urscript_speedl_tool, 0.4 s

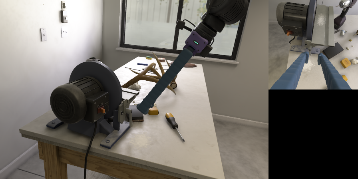R 72 301 691, -46 87 20, 39 0 92, 40. Camera 440, 3 34 94, 100 -7 0

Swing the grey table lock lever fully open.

speedl(in_tool([-0.009, -0.024, 0.069, -0.01, 0.00, 0.02]), a=5)
rq_move(201)
